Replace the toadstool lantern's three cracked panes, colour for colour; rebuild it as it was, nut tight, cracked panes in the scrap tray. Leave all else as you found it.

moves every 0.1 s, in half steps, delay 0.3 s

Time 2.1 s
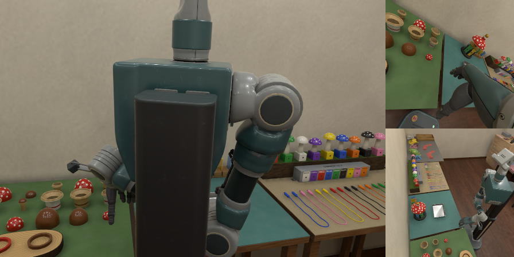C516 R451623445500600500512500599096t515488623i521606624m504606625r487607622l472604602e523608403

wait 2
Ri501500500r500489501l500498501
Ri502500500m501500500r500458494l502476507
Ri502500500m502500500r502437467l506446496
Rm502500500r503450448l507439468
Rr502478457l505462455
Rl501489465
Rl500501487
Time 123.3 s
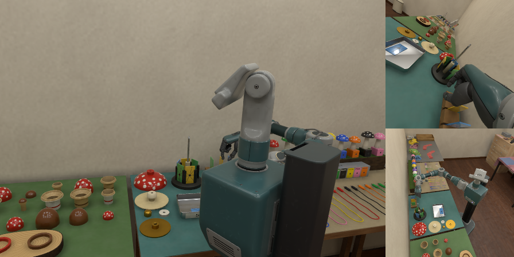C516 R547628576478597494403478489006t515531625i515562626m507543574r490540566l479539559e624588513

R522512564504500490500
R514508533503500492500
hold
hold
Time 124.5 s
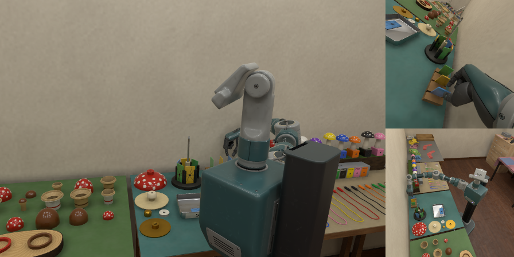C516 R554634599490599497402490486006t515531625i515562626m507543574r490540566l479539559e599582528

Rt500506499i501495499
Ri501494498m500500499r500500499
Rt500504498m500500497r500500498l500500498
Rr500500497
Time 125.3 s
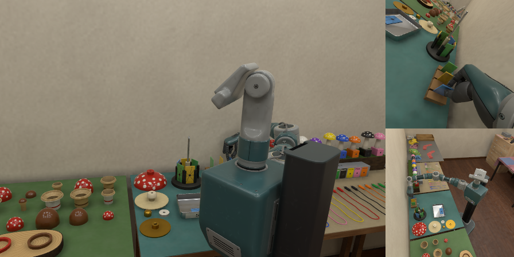C516 R554640599490599497402489486000t515539625i517554626m507543572r490540563l478539557e599586528

hold
hold
R500482496
R500464494
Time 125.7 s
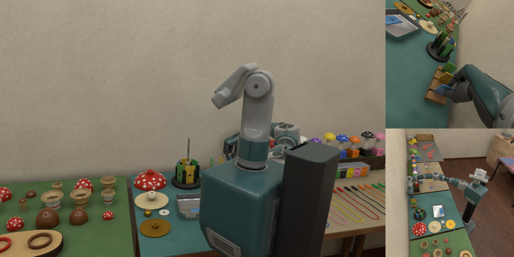C516 R554639599490599497402489486000t515539624i516554625m507544568r490541562l479540555e599586528

R500446494
R498436494
R492416490
R480404482
R462412466502510499500e529470486
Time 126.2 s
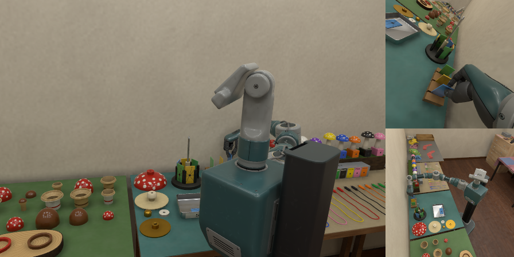C516 R554635599490599497402489486000t515539624i516554625m507544568r490541561l479541555e600584528

R444434452502522499500
R425462438502530499500
R413484430500532500500
R407498426500534500500
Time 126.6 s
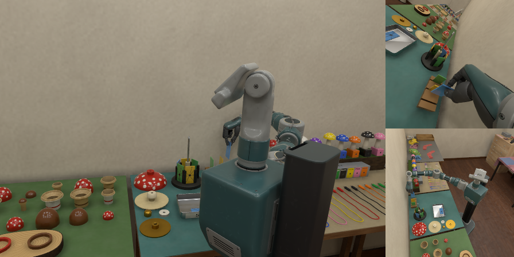C516 R551618597490599497401490486000t515539624i516554625m507544568r490541561l479541555e603579526

R407502426501534502500
R409502425501532502500
R412502428501530502500
R425502438500526500500e493488503
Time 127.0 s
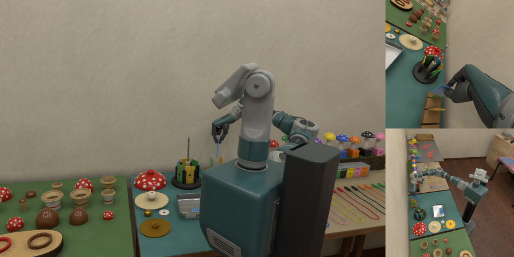C516 R536612585491600500401491507000t515539624i516554625m507544568r490541561l479541555e613580521

R442502452500520500500e491484504
R467500472501512502500
Rt501505499r499501499
hold
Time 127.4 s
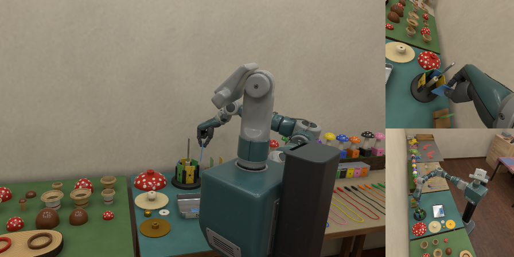C516 R517613570492600503405491530000t515539624i516554625m507544568r490541561l479541555e613580520

hold
hold
hold
hold
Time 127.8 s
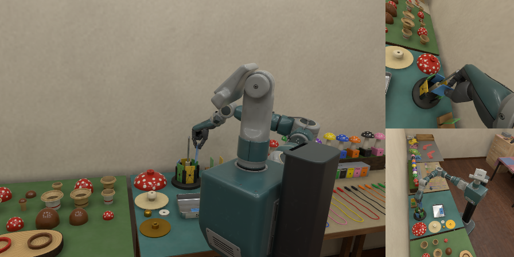C516 R512613567491600504407490535000t515539625i516554625m507544568r490541561l479541555e613579521

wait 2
R506512500496500500500
R513524499491500499500
R512530497491500499500
R505524496
R500514496
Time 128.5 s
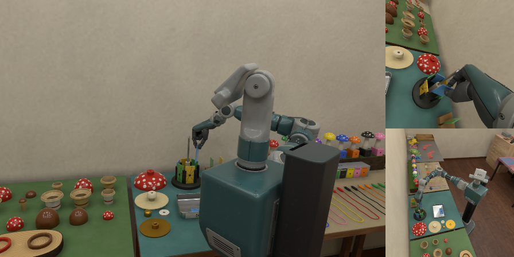C516 R513614567491600503407491535000t515540625i516554625m507544568r490542561l479541555e613579521

hold
hold
hold
R499498498500498500500
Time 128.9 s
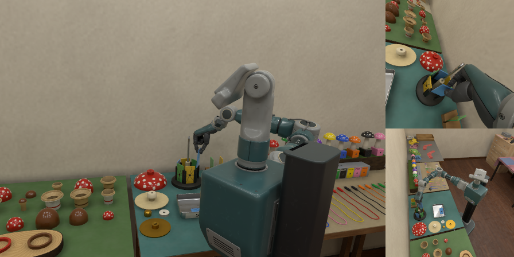C516 R514619567491600499407492536000t515540625i516554625m507544568r490542561l479541555e613580520

hold
hold
hold
R498500496501500502500
hold
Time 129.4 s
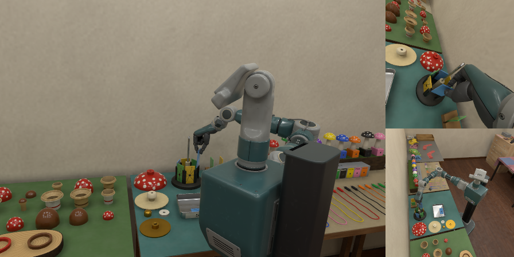C516 R514619567491600499407492535000t515540625i516554625m507544568r490542561l479541555e613580521

hold
hold
hold
hold
R501498497
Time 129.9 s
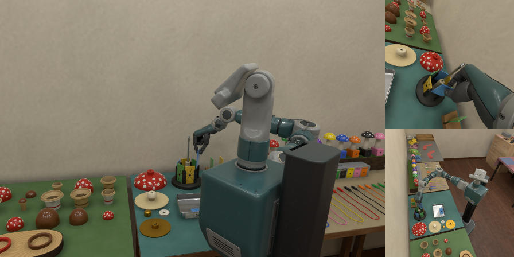C516 R514620567491600499407492535000t515540625i516554625m507544568r490542561l479541555e613580520

hold
hold
hold
R500498496
R500500496
R500504496
R501510497
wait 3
R498516496
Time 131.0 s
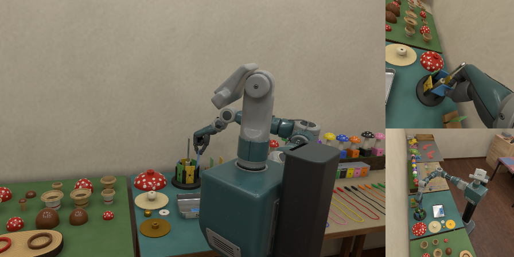C516 R514621567491600499407492535000t515540625i516554625m507544568r490542561l479541555e614581520

R495534498
R495548498
R495550498
R495550498
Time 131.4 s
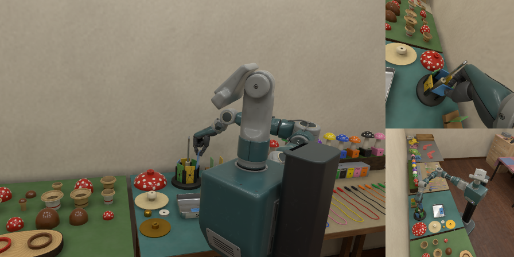C516 R514623567491600499407492535000t515540625i516555625m507544568r490542561l479541555e614581520

R495544498t501503499i501497499
R497530497t500501500i500499500
R498514496t500499500i500501500
Ri500502500
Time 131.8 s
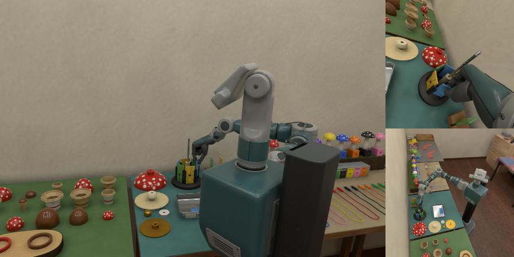C516 R513633567491600499407492535000t515540625i516555625m507544568r490542561l479541555e613583521

Rt500499500i500502500
Rt500498500i499503500
Rt500494500i499506500m500500501r500500501l500500501
Rt500494500m500500502r500500502l500499502
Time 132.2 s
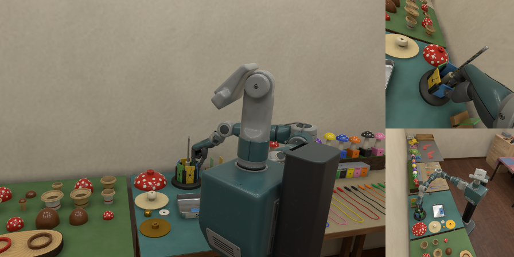C516 R513636567491600499407492535000t515538625i516556626m507544568r490542561l479541555e612583521

Rl500499503
Rm500500502r500500502l501499503
R499496498t500499499m500500502r500500502l500500502
R499486498m500500502r500500502
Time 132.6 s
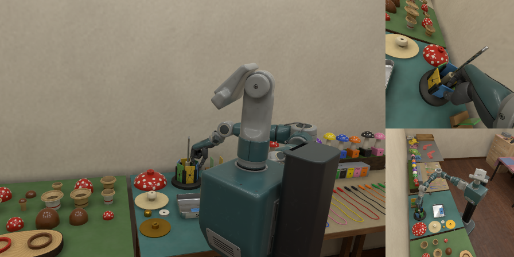C516 R513636567491600499407492535005t515532625i516561625m507544570r490541562l478540557e612583521

R501472497m500500502l500500501
R500460496m499500502r500499501
R501456493
R502458488500502500500m500500501r500499501
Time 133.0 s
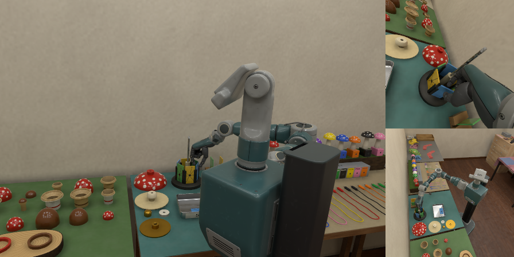C516 R513635567491600499407492535007t515531624i515562626m507544572r490541565l478540559e612583521

R503466486500510500500
R505478481502522499500
R505490476503532501500
R506496472503536501500
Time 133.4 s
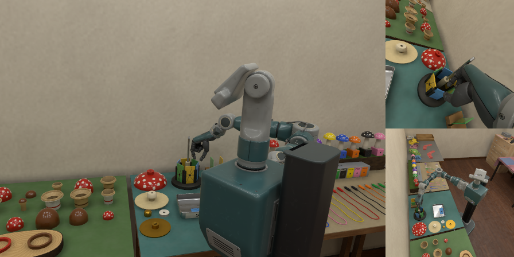C516 R513627566490600499407491536007t515531624i515562626m506543574r490540566l478539560e613582521

R505502470503536501500
R502504473503538501500
R497506476503538501500e499492498
R490504480503536501500
